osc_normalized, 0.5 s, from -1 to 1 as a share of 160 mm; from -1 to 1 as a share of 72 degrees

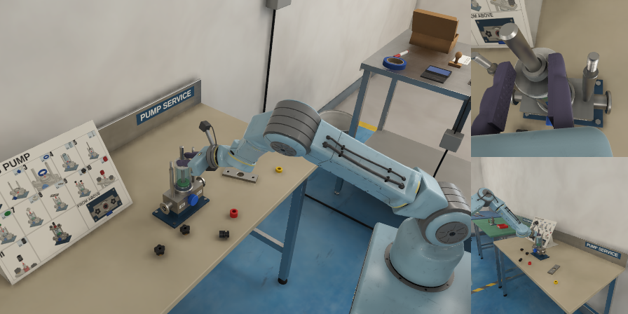R 753 -45 991, 94 -1 -35, -1 -100 0, 32. Base. Camera 220 840 1752, 32 -74 -59, -90 -42 5

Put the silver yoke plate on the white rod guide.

[-0.256, -0.171, -0.072, -0.006, 0.105, 0.009, 0.10, 0.000, 0.000, 0.000]
